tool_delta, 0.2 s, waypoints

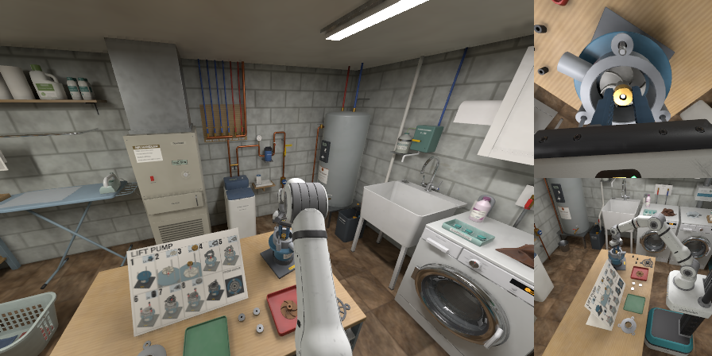R 86 616 716, 0 100 1, -92 -1 39, 24. Base. Camera 780, 0 39 92, 100 0 0

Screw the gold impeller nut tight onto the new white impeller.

R501499500500500558476 B500500500
